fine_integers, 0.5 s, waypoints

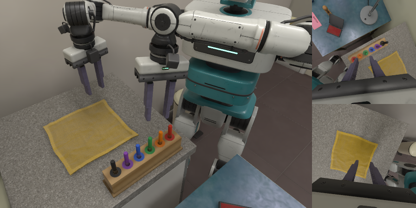R 399 -364 1035, 0 -1 -100, -97 24 0, 44. L 446 -88 1073, 19 1 -98, 72 -68 14, 44. Base. Camera 834 122 1517, -65 -35 -68, -48 88 0
39895,-36399,103460,19376,-24667,109,4374,44560,-8769,107270,28005,12300,2781,4392,0,0,0

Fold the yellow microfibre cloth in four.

39902,-36379,103479,19385,-24681,92,4374,45049,-13934,104269,25382,18283,531,4392,-2,0,2
